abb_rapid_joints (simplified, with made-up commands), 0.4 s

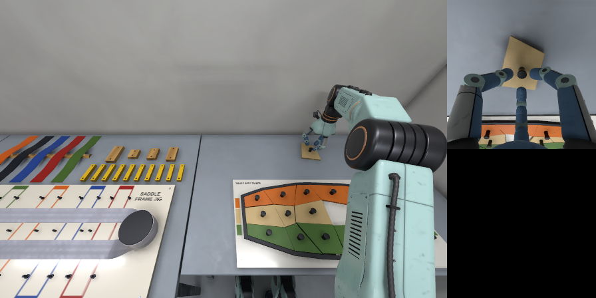R joints 21 40 54 4 74 98, 588 -227 53, 1 -1 -100, -50 -87 1, 31, tips 0 -24 146, 20 12 147, -20 12 146. Torso joints 131. Base. Head 0 46. Camera 67 210 562, 70 0 -72, 0 -100 0
MoveAbsJ [21.2,40.5,53.9,3.9,73.8,98.0], v10, fine, tool0;
g_MoveTo 31.0;
Set_thumb [0.0,-23.6,146.2];
Set_index [20.3,11.6,146.7];
Set_middle [-20.4,11.8,146.1];
Set_torso [131.2];
Set_base [0.0,0.0,0.0];
Set_head [0.0,46.0];

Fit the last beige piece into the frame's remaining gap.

MoveAbsJ [21.2,40.8,55.3,4.0,72.0,97.8], v40, fine, tool0;
g_MoveTo 25.9;
Set_thumb [0.0,-19.6,147.2];
Set_index [16.3,9.6,146.7];
Set_middle [-17.4,9.8,147.1];
Set_base [0.1,-0.2,0.0];
